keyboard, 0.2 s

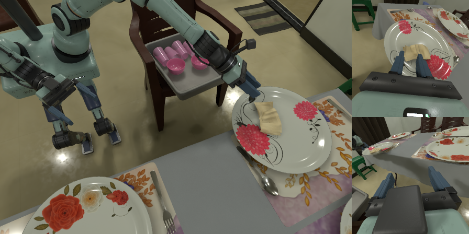R -278 507 317, 83 18 -53, -53 0 -85, 94. L 276 511 402, 79 52 -34, -31 -16 -94, 33. Camera 1333, 2 87 50, 100 -2 0

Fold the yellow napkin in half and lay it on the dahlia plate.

L> a8 r6 w1 i2 e2 l3
